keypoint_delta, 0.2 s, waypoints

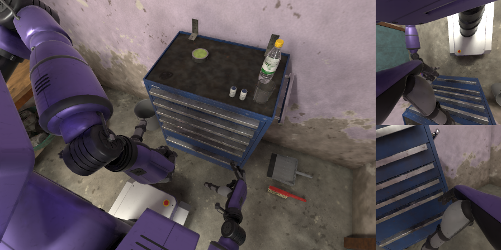R 135 1115 299, -44 59 68, 84 0 55, 168, tips 26 -19 216, 42 183 218, 11 183 219, -17 70 116, -37 68 104. L -165 646 291, 8 61 79, -36 -72 60, 168, tips 27 18 216, 41 -183 218, 11 -183 220, -17 -70 116, -37 -68 104. Camera 1667, -5 86 51, 100 6 0

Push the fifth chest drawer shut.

R485490466498496499495498502t500501500i501501499m500500500r500501499l500500500 L500500500500500500500500500t500500501i500500500m500500500r500500500l500499500
